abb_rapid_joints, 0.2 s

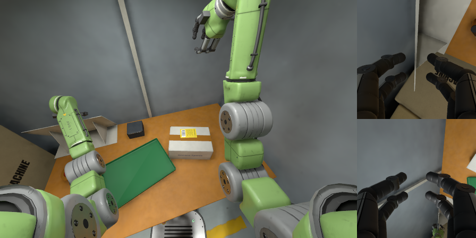R joints -7 50 80 26 66 -143 -125, 643 -86 673, 67 24 -70, -68 -17 -71, 30, tips 19 -23 147, 18 23 147, -18 23 147, -18 -23 147. L joints 35 21 48 45 6 -94 17, 571 657 281, 24 62 -75, -82 -27 -50, 34, tips 19 24 147, 18 -25 147, -18 -25 146, -18 25 147. Torso joints 753. Base. Head 0 48. Camera 113 0 818, 67 0 -74, 0 -100 0
T_ROB_R: MoveAbsJ [-7.5,50.4,79.5,26.0,65.8,-143.4,-124.9], vmax, fine, tool0;
T_ROB_R: g_MoveTo 29.9;
T_ROB_R: Set_thumb [18.5,-22.6,146.8];
T_ROB_R: Set_index [18.4,23.2,146.8];
T_ROB_R: Set_middle [-18.4,22.8,146.6];
T_ROB_R: Set_ring [-18.4,-23.4,146.7];
T_ROB_L: MoveAbsJ [35.5,21.2,48.5,44.6,6.4,-93.6,16.8], vmax, fine, tool0;
T_ROB_L: g_MoveTo 33.7;
T_ROB_L: Set_thumb [18.7,24.2,146.8];
T_ROB_L: Set_index [18.4,-25.5,146.5];
T_ROB_L: Set_middle [-18.4,-25.3,146.4];
T_ROB_L: Set_ring [-18.4,25.3,146.7];
Set_torso [752.9];
Set_base [0.0,0.0,0.0];
Set_head [-0.1,48.0];

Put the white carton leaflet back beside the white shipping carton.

T_ROB_R: MoveAbsJ [-7.3,50.4,79.5,25.9,65.9,-143.4,-125.0], vmax, fine, tool0;
T_ROB_R: Set_thumb [18.5,-22.5,146.9];
T_ROB_R: Set_index [18.4,23.4,146.8];
T_ROB_R: Set_middle [-18.4,22.9,146.6];
T_ROB_R: Set_ring [-18.4,-23.8,146.5];
T_ROB_L: MoveAbsJ [37.4,25.4,44.2,41.0,7.9,-88.6,13.6], vmax, fine, tool0;
T_ROB_L: g_MoveTo 26.4;
T_ROB_L: Set_thumb [18.7,23.2,146.8];
T_ROB_L: Set_index [18.4,-24.5,146.5];
T_ROB_L: Set_middle [-18.4,-24.3,146.4];
T_ROB_L: Set_ring [-18.4,24.3,146.7];
Set_base [0.0,0.2,0.0];
